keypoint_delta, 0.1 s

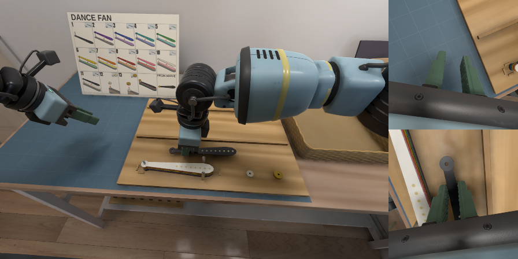R -25 390 264, -15 99 0, 2 0 100, 16. L -279 310 309, 32 86 39, 78 0 -63, 24. Base. Camera 432, 0 76 65, 100 0 0

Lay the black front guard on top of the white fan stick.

R493465494500500505500500495 L500500500
